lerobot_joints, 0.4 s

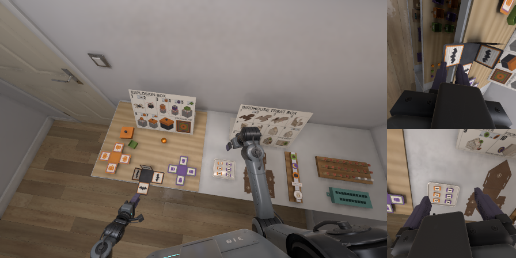R joints -12 -1 7 111 2 -99 -10, 358 -294 202, 0 0 -100, 0 -100 0, 94. L joints -47 21 7 97 -21 -8 98, 202 332 69, 57 -22 -79, 74 -28 61, 22. Torso joints 761. Base. Camera 215 -11 988, 35 -7 -93, -20 -98 0
{"right_j1.pos": -11.9, "right_j2.pos": -1.2, "right_j3.pos": 7.4, "right_j4.pos": 110.8, "right_j5.pos": 2.3, "right_j6.pos": -98.8, "right_j7.pos": -9.8, "right_grip.pos": 100, "left_j1.pos": -47.1, "left_j2.pos": 20.8, "left_j3.pos": 6.6, "left_j4.pos": 96.8, "left_j5.pos": -21.3, "left_j6.pos": -8.4, "left_j7.pos": 97.7, "left_grip.pos": 23, "t1.pos": 761.3, "forward.pos": 0.0, "left.pos": 0.0, "turn_left.pos": 0.0}

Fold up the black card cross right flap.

{"right_j1.pos": -11.9, "right_j2.pos": -1.2, "right_j3.pos": 7.4, "right_j4.pos": 110.7, "right_j5.pos": 2.3, "right_j6.pos": -98.8, "right_j7.pos": -9.8, "right_grip.pos": 100, "left_j1.pos": -35.4, "left_j2.pos": 17.9, "left_j3.pos": 2.2, "left_j4.pos": 65.7, "left_j5.pos": -20.4, "left_j6.pos": 30.7, "left_j7.pos": 87.5, "left_grip.pos": 23, "t1.pos": 761.4, "forward.pos": 0.0, "left.pos": 0.0, "turn_left.pos": 0.0}
